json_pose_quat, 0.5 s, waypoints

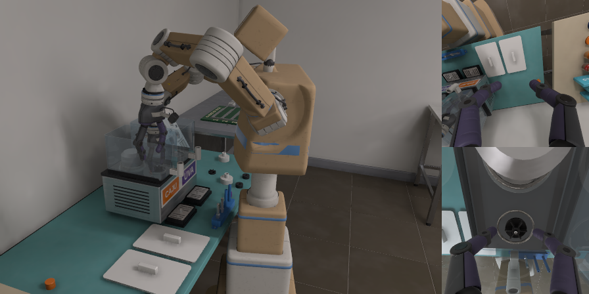R 450 -92 233, -2 0 -100, -25 -97 0, 63, tips 0 -41 146, 0 39 147. L 348 331 473, 8 -4 -100, 42 91 0, 48, tips 0 33 146, 0 -32 146. Base. Camera 77 1253 868, 7 -93 -37, -100 -9 3
{"right": {"position": [0.450, -0.092, 0.233], "rotation": [0.001, 0.992, -0.128, -0.010], "gripper": 0.063, "thumb": [0.000, -0.041, 0.146], "index": [0.000, 0.039, 0.147]}, "left": {"position": [0.348, 0.331, 0.473], "rotation": [0.044, 0.217, 0.975, -0.009], "gripper": 0.048, "thumb": [0.000, 0.033, 0.146], "index": [0.000, -0.032, 0.146]}, "base": [0.000, 0.000, 0.000]}

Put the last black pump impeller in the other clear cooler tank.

{"right": {"position": [0.450, -0.092, 0.254], "rotation": [0.002, 0.991, -0.134, -0.006], "gripper": 0.053, "thumb": [0.000, -0.035, 0.146], "index": [0.000, 0.035, 0.147]}, "left": {"position": [0.348, 0.331, 0.474], "rotation": [0.044, 0.217, 0.975, -0.008], "gripper": 0.049, "thumb": [0.000, 0.033, 0.145]}}
